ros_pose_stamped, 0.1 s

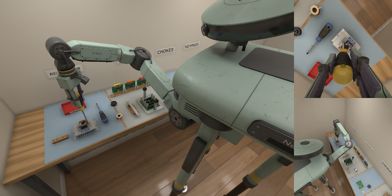R 629 290 209, 0 -1 -100, -50 87 -1, 31. Base. Camera 66 419 637, 53 -56 -64, -71 -70 3
pose: {position: {x: 0.6290, y: 0.2903, z: 0.2093}, orientation: {x: 0.257, y: -0.966, z: 0.003, w: 0.000}}
gripper: {position: 0.0305}
base: {forward: 0.0000, left: 0.0000, turn_left: 0.000}

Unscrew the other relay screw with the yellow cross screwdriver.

pose: {position: {x: 0.6290, y: 0.2893, z: 0.2123}, orientation: {x: 0.063, y: -0.998, z: 0.000, w: -0.004}}
gripper: {position: 0.0000}
base: {forward: -0.0001, left: 0.0000, turn_left: 0.000}
